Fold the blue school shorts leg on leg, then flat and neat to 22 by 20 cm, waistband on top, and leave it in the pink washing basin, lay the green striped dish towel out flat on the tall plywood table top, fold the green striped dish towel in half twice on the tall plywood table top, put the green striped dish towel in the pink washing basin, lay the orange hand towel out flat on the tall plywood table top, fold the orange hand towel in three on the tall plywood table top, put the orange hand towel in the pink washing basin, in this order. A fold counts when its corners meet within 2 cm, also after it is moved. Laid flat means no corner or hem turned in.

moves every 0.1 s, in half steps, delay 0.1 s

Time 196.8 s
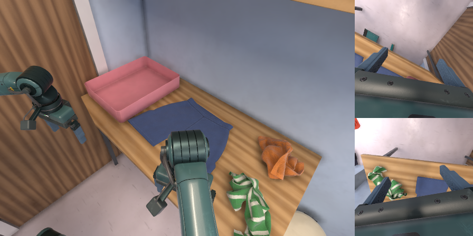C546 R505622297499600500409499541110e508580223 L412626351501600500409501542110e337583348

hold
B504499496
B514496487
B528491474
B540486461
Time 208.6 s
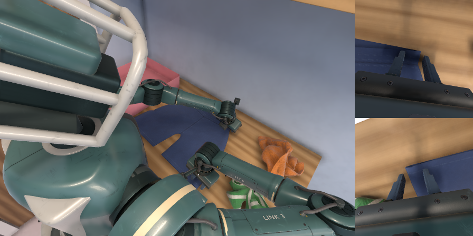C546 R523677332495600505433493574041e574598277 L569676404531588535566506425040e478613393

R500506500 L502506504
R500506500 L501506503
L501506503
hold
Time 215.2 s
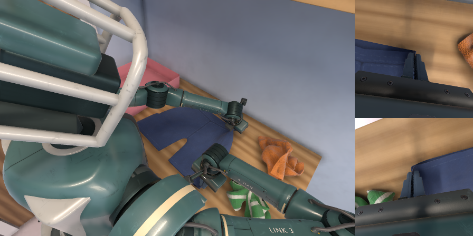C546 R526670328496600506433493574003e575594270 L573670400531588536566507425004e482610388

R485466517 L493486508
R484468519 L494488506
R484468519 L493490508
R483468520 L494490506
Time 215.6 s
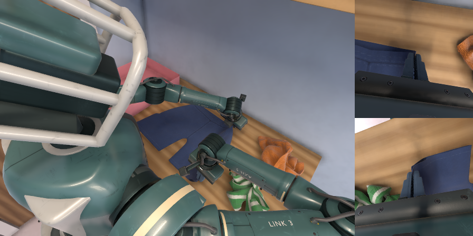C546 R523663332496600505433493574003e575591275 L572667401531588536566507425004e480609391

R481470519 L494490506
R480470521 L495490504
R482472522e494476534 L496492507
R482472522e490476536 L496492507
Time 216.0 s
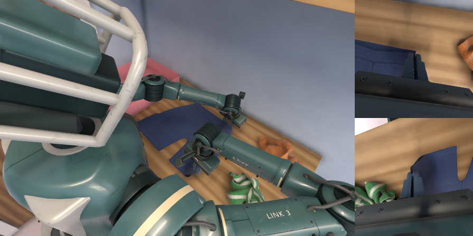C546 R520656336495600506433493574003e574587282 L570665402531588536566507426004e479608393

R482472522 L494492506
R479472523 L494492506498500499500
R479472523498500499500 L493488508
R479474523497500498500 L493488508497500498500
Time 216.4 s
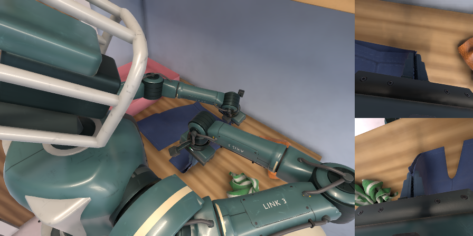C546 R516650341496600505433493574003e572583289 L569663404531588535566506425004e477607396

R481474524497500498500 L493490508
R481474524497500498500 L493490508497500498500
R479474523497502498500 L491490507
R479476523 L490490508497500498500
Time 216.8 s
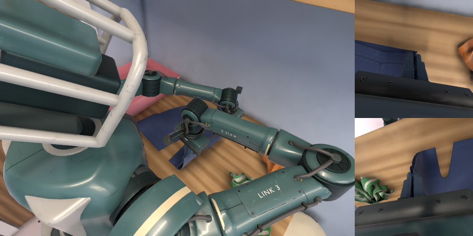C546 R511644346497600503433496575003e569579297 L568661405533588534566504425004e475606399

R479476523498500499500 L491492511497500498500
R481478524497500498500 L492492509498502496500
R482480522 L493492508
R483482520499500497500 L494492506498500499500
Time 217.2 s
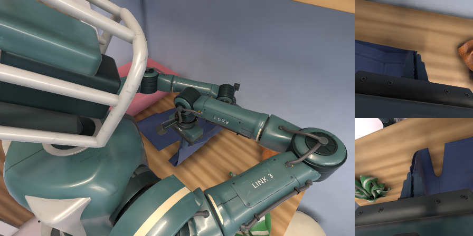C546 R507639351498600501434499575003e565577304 L566659407534588532566501425004e472606403

R486486515499500497500 L494494506
R488488512 L495494504497500498500
R492492509498500499500 L498496503
R493494508 L498498503
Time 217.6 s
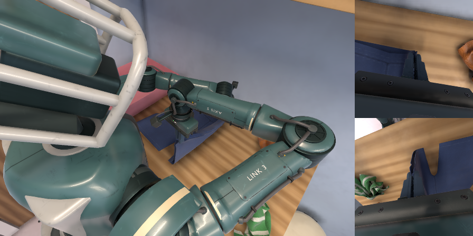C546 R504636354500600500434500575003e563575308 L565657408535588530566499425004e471605404

R497496505
hold
hold
hold
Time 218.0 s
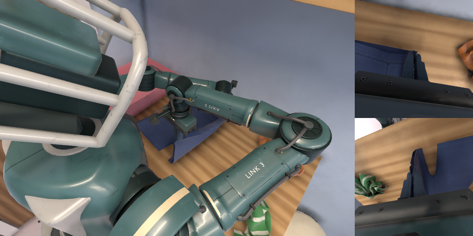C546 R504636355500600500434500575003e562575309 L564657409535589530566499425004e471605404

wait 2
B499502500
B500507500
B500514501
B501521501
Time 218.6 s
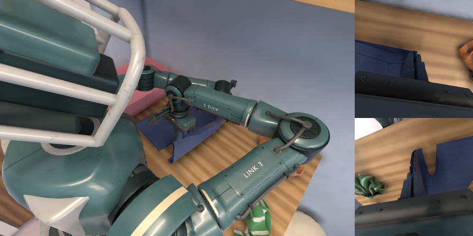C546 R502636357500600500434500575003e560575311 L563657410535589530566500425004e469605406

B501527501
B501531501
B501534501
B501534501
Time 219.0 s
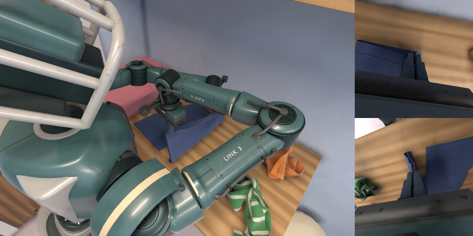C546 R493636366500600500434500575003e552575320 L553657420535589530566499425004e460605415

B501532501
B501528501
B501523501
B501518501
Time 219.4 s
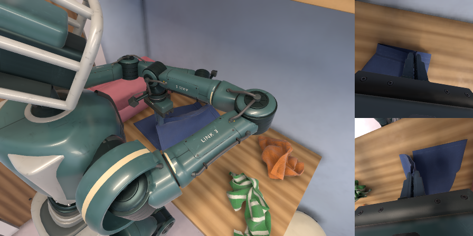C546 R484636376500600500433500575003e543575330 L545657430535589530566499425004e451605424

B501510501
hold
hold
hold
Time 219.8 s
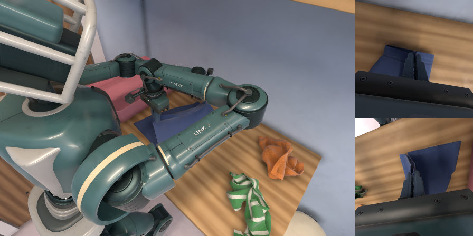C546 R483636378500600500433500575003e542575332 L543657432535589531567499425004e449605426

hold
hold
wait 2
R498502503497500498500 L499502502498500499500
R493504508496500495500 L498502503495500497500
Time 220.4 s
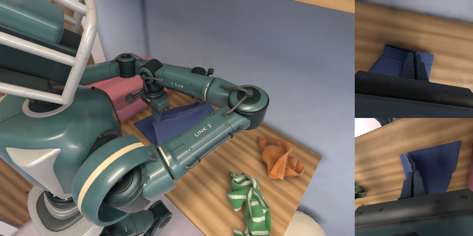C546 R483636378500600500433500575003e541575332 L543657432535589531567499425004e449606426

R490508513492500493500 L497504505491500495500
R488512516490500489500 L497504505491500492500
R484516519487500487500 L499508506489502491500
R482518522485502486500 L497508510486502489500
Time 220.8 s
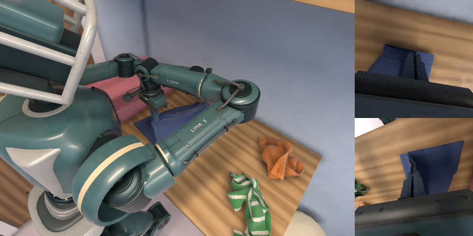C546 R480638380506600493433509574003e535574340 L542658433539589525566492426004e446607429

R480518525483502485500 L497508510484502488500
R479522527482500483500 L494510510482500487500
R477522526481500481500 L494510510482500487500
R478524524480500483500 L494510510482500487500
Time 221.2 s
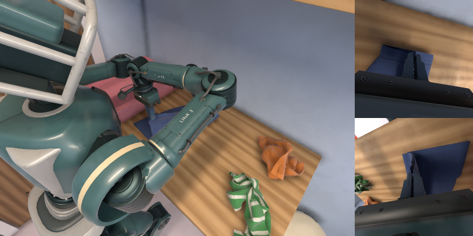C546 R476642386517597480436526572003e523576353 L541660435546587514565478427004e440611433

R480524525481500484500 L495510509484502488500
R480526525482500483500 L495512509484502488500
R479526523484500484500 L495512509484502488500
R479526523488500488500 L495512509485500491500
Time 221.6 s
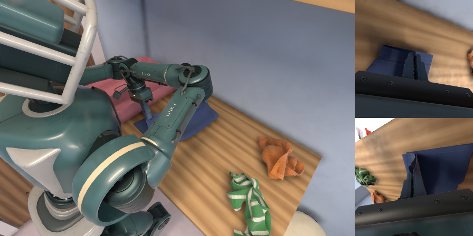C546 R472648391529590467440544567003e509580362 L540662437554584503561463430004e434615435

R482526522498500499500 L495510509488500493500
R482528522506500506500 L495510509491500495500
R480530521511500509500 L495512509493502496500
R480530521513500510500 L493512508494502499500
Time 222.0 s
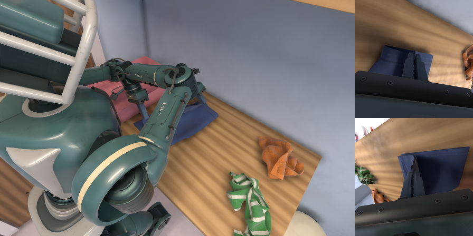C546 R468653396529589466441545567003e504584365 L539665439558581497559455433004e432618436

R481530519512500512500 L493512508494500499500
R481530519510500511500 L495512509495500497500
R483532520511500509500 L495512509495502497500
R481532519511500509500 L493510508493502496500
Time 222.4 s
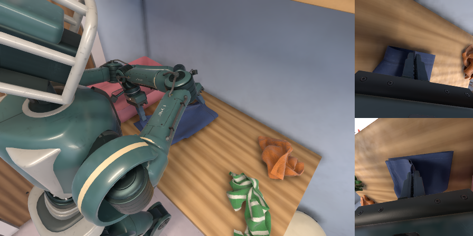C546 R464660400523594474438535570003e504588365 L538667440560580493558451434004e430620436

R484530516511500509500 L494510506
R485530514508500510500 L494512506494500499500
R487526513509500508500 L497510505494500499500
R490520513508500507500 L498508503
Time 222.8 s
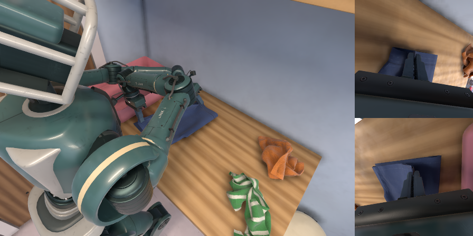C546 R461666403517597480436526572003e504592365 L537670442561579489556447436004e429622436

R493516508506500506500 L497504501498502499500
R495512504 L497504501498502499500
R496506502 L499504502498500499500
R497502501502500501500
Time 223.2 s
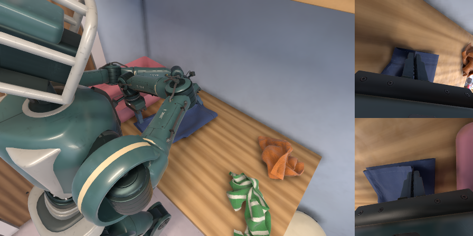C546 R459670405514598484435521573003e504593365 L536671442561578487555446437004e428622436

R500500500
L500498500
hold
hold
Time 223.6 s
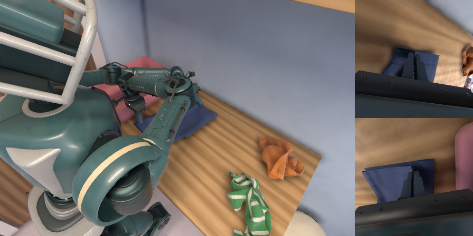C546 R459670405514598485435521573003e505593365 L536671442561578487555446437004e428622436

hold
R497500501 L500502500
R493500503 L499504502
R493502503 L499506502
R496502502500500500510 L499504502500500500509
R497502501500500500504
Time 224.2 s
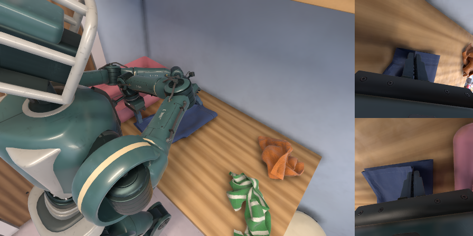C546 R458670406514598485435521573003e504593365 L536672443561578487555446437005e428623435

R497500501500500500505 L499502502500500500510
R499500502 L499502502500500500504
hold
R500500500500500500497
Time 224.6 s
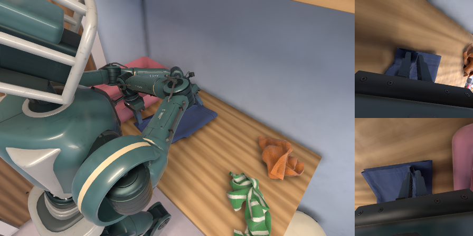C546 R458670406514598485435521573010e503593366 L536672443561578487555446437009e428623435

R500500500
hold
R500500500500500500506 L500502500
hold
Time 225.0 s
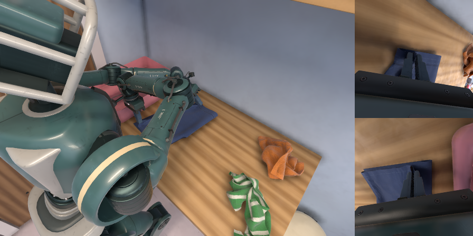C546 R458670406514598485435521573003e503593366 L536672443561578487555446437008e428623435

hold
hold
R500500500500500500506 L500500500500500500506
hold
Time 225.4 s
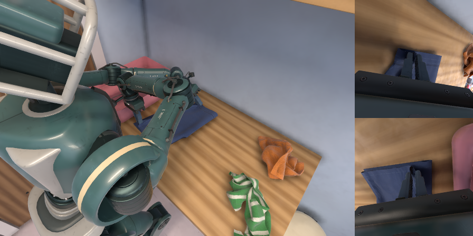C546 R458670406514598485435521573013e503593366 L536672443561578487555446437010e428623435

R499500502500500500507 L500500500500500500507
hold
R499500502500500500507 L499500502500500500507
hold
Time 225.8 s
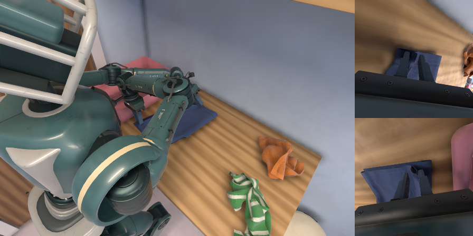C546 R458670406514598485435521573026e503594366 L536672443561578487555446437025e428623435

hold
hold
R500490500501500503500 L492492502
R499478502502500504500 L484484507
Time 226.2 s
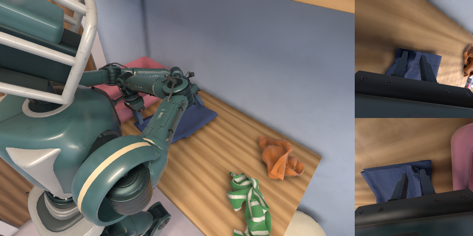C546 R458669406513598485435520573028e503593365 L535672443561578487555446437028e427623436

R499466502505500503500 L475474511
R497460501505502503503 L472470509500500500503
R500460500506506506500 L466468510499496502500
R503464499507510509500 L465468507495492504500
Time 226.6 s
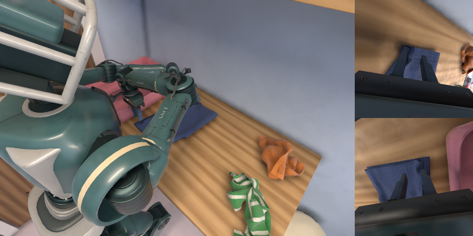C546 R458662406510599488436515575031e506589364 L529666445561578488556446437031e421621440

R512468496508520510500 L463466503491482511500
R520470491509530508500 L461464500490474517503
R532472486511534509500 L460464497490468517500
R543476484510536511504 L459468494489468519500
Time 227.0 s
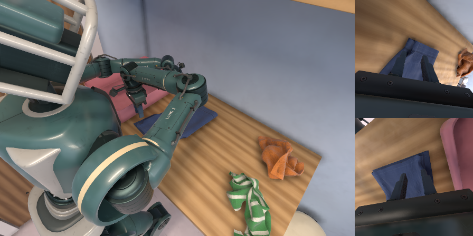C546 R461655405502600494451506587031e516585359 L521658445555583492571448452034e415616443

R553480478510536511500 L460470492489468519500
R558482477508536510500e567482447 L464472490489470519504
R561484476508534510500 L465476488489470519500
R566488476510534511504 L466478487489468519500
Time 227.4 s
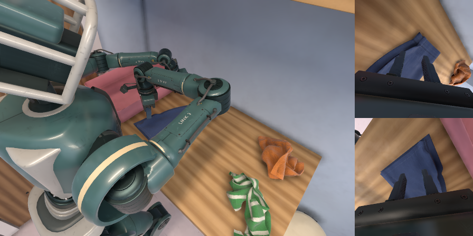C546 R473651400494600502475497597035e530582348 L513652443544589497586456474038e413611445

R566490476511536509500 L468482488489468519500
R564492478509536508500 L469486489489470519503
R561494480507536511500 L470492487490470517500
R559496484506534513500 L473496486492468516500
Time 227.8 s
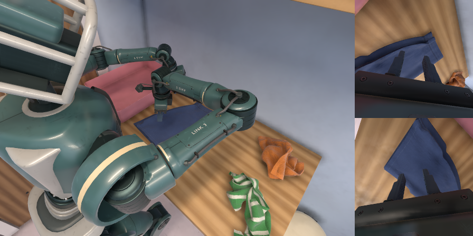C546 R487649395488599511502489599039e542582333 L506649441533594498594467498041e413609446

R557498487503534514500 L474498489495468516500
R555498491501534514503 L474498489498468515500
R555498491501534514500 L474498489500468516500
R556498492501534514500 L477498488500468516503
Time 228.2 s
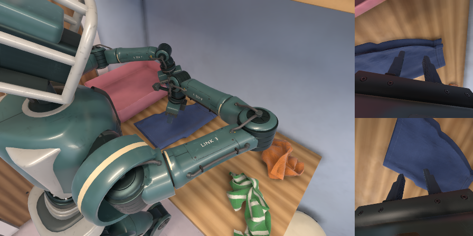C546 R499649393482597517528489595042e549585321 L500649438522598503595478521041e414607446

R558498493501534514500 L478498487500468516500
R560498494500534516500 L477498488500466516500
R559500496501534517500 L478498489500468516500
R559500496502534515503 L479500488501468514500
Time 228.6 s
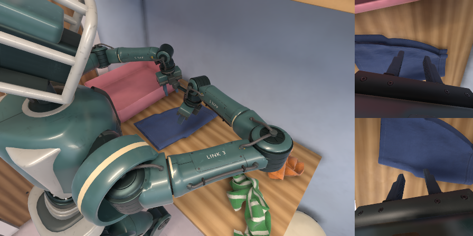C546 R512648391476594523552493585042e553588309 L496648436509599506589489544044e417606445

R556500496502532513500 L482500487499470513500
R549498499500528512500e505500468 L485500491499474513500
R542500500501522510500 L488500493500478512500
R535500500499520509500 L491500492499482509500
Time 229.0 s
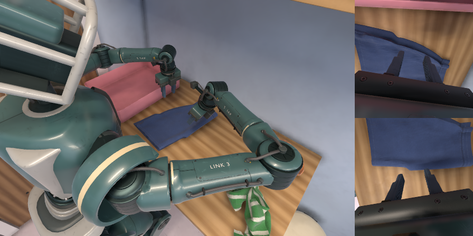C546 R522648391473592529569498572045e554589302 L492648434498600507580497560044e420606445

R526500499500516507500 L494498494499486506500
R519500500500510504500 L495500497500490504500
R510500499
R504500500500502500500
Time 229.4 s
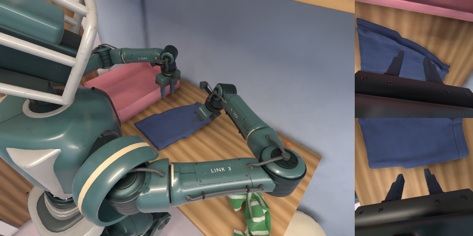C546 R527648390472591531575501566045e554590300 L491648433494600506575500567044e421606444

hold
hold
R492500498501496498500 L503500502501504498500
R483500494500490496500 L507500504501510498500
R475500492500484493500 L511500509502516497500
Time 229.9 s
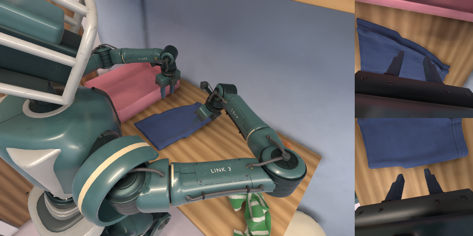C546 R526648390472591531574500567045e554590300 L492648433495600507576499565044e421606444

R466500491501480491497 L515500509503520495500
R457500490502476489500 L521500512505526496500
R451500489500472488497 L524502514506530494497
R443502489499468486500 L526504515506534494500
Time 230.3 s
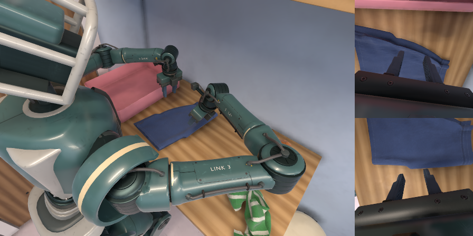C546 R518648388474593528562494578040e554589302 L495648435499600510586496551044e422605444

R440502492500466484500 L527504514506536494500
R439502494500464484500 L531504514507538492500
R441500497499464486497 L532506512505536491500
R441502502499464486500 L531508511505536491496
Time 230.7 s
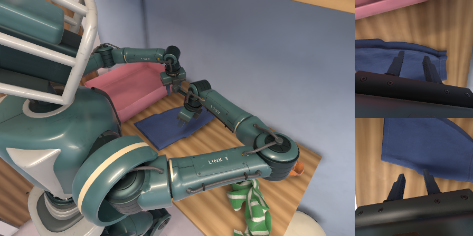C546 R505649387478595521540489591037e552587311 L501649438507599513596489527041e424605444

R441502504500466484500e483484555 L531508511507538492495
R445502507502466485500e477478558 L531508511507538492500
R447502510501464487497e475482557 L532508510507538492500
R450504514498464487500e470492561 L533512508509536493500
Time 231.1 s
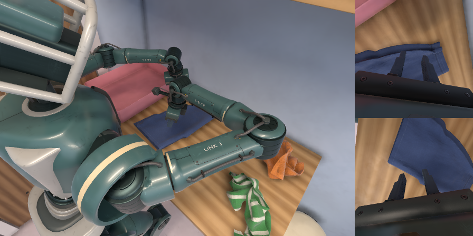C546 R493649388484597517513485598034e548583323 L508651441517598514599483499036e424605443

R448504518497464489500 L533510508512534496500
R447510519496464491500 L534512506514534497500
R447516522495464490500 L535516504515534498497
R445522525495464490500 L536520503515534498500
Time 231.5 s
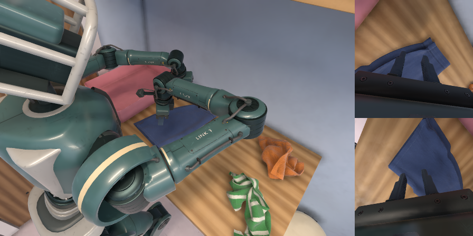C546 R482651392489599511486488598034e540583336 L515654442524595518594482473036e428606442

R444524527496464491497 L536522503515534498500
R443528529495464492500 L537526501515536498500
R447532531495464492500 L538526499515536498500
R448532532496464491500 L536528498513532498500
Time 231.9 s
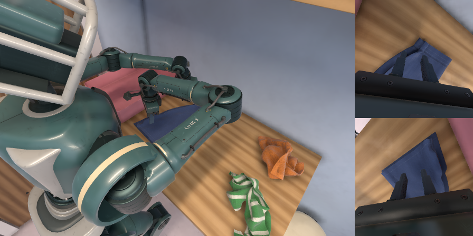C546 R470656398493600504459493591031e529586350 L523659442530593522584485447033e432607439

R453532532496468491500 L534526497513530498497
R458528531497472493500 L530524497511526497500
R467522527499478495500 L524518498508522498500
R476518521499484497500 L520514498508516498500
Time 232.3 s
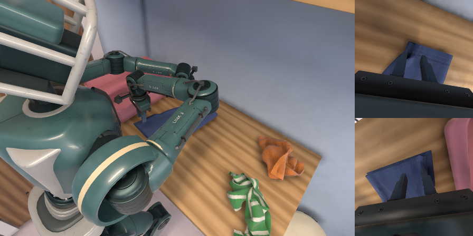C546 R461662404498600501440498580031e517590359 L530664442536591523571489430030e435609437

R483512513499488497500 L513510498505510499500
R490506508 L505506499503506499500
hold
R500500500500500500500 L501500498
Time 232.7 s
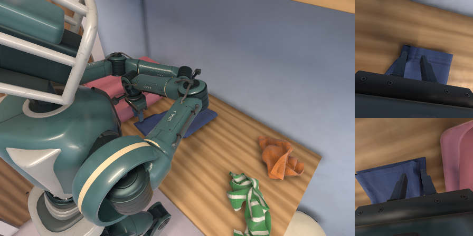C546 R457665407500600500434500575031e514591361 L532666442538590523565491425030e436610436

hold
R500500500
R501504503502500501500 L502502501502500501500
R501510503503500502500 L504506500
R501512503503500502497 L507508500503500502495
